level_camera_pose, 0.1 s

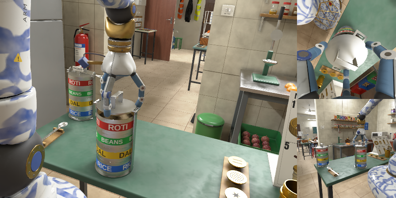R -66 260 610, 0 100 0, 30 0 95, 104, tips 0 -61 147, 53 29 146, -51 28 146. Base. Camera 474, 3 37 93, 100 -9 0
R484565403500600500530500595104t500500500i500500500m500500500 B500500500

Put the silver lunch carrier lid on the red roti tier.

R484567402500600500530500595089t500513500i481490499m519491499
